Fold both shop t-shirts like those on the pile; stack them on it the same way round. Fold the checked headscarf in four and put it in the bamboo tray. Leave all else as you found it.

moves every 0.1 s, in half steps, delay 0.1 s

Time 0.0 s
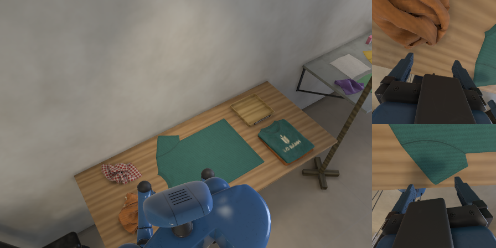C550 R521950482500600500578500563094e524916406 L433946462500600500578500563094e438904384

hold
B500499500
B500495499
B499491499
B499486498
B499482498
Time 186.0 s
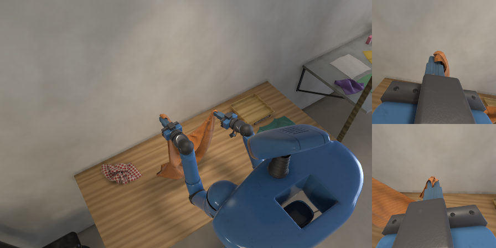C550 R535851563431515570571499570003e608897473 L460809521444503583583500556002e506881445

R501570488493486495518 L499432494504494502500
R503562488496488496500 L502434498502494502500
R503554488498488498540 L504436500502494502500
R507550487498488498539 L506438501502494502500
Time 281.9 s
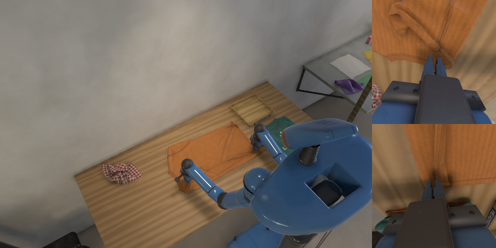C550 R615974582500600500447500585009e651924512 L490972516496600506553507415009e546921456

R510514481 L511522449491500495500
R509510485500500500503 L510518463494500497503
R505504491500500500503 L506510479496500498503
R502502498500500500503 L501502494498500500503
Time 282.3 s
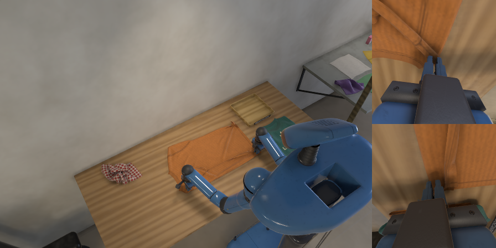C550 R617977578500600500447500585009e654926507 L492977506500600501553501415009e550924451

R500500500500500500503 L500500500498500500497
R500500500500500500495
L500500500500500500495
hold
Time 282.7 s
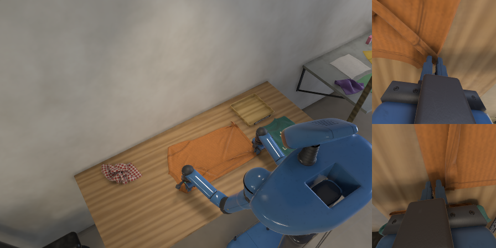C550 R617977578500600500447500585003e654926507 L492977506500600500553500415011e550924451

R500498500
hold
hold
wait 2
R500504502 L502504502
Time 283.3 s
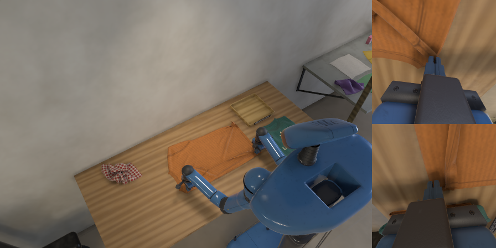C550 R617977578500600500447500585003e654926507 L492977506500600500553500415005e550924451

R502510504 L502508502
R505514506 L502514502
R505518506 L504518504
R503520508 L504520504
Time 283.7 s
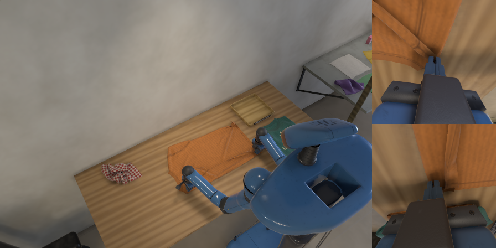C550 R618979579500600500447500585003e654926507 L493979507500600500553500415005e550924451

R503518508 L504520504
R503516506 L502516502
R504512504 L502510502
R502506502 L502506502500500500497
